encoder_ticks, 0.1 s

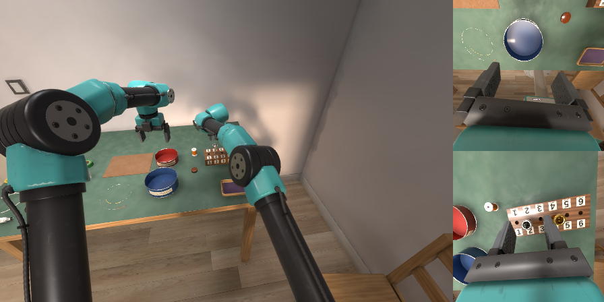R joints -25 72 41 -31 52 26, 884 65 161, 46 8 -88, 17 -99 0, 52. L joints -6 36 75 -21 72 13, 699 307 269, 0 0 -100, 0 -100 0, 94. Camera 57 1 695, 79 1 -61, 1 -100 0
1766,2862,2510,1698,2634,2346,52,1984,2455,2903,1809,2870,2192,94

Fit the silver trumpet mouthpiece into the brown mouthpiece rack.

1769,2880,2518,1675,2597,2368,52,1984,2455,2903,1809,2871,2192,94
